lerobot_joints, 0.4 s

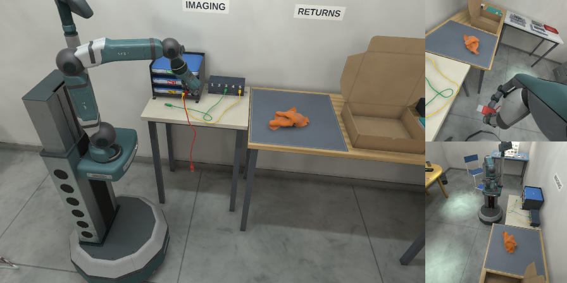R joints -20 -13 105 67 45, 417 164 1073, -24 37 -90, 89 -29 -35, 6, tips 15 21 125, 21 44 118, 5 40 64. Torso joints 448. Base. Camera 628 -952 1740, -7 77 -64, 99 11 2
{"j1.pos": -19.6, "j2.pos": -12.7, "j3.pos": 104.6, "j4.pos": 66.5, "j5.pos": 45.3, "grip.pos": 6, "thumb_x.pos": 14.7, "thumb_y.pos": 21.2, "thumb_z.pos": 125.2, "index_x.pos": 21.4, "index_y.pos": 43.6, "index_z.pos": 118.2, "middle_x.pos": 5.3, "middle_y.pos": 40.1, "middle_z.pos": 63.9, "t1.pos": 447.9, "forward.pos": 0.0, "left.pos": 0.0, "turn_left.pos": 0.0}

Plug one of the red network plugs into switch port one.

{"j1.pos": -19.6, "j2.pos": -12.6, "j3.pos": 104.6, "j4.pos": 66.5, "j5.pos": 45.2, "grip.pos": 0, "thumb_x.pos": 18.6, "thumb_y.pos": 42.2, "thumb_z.pos": 121.0, "index_x.pos": 18.2, "index_y.pos": 30.6, "index_z.pos": 109.5, "middle_x.pos": 5.6, "middle_y.pos": 40.7, "middle_z.pos": 64.3, "t1.pos": 492.1, "forward.pos": 0.1, "left.pos": 0.0, "turn_left.pos": 0.0}
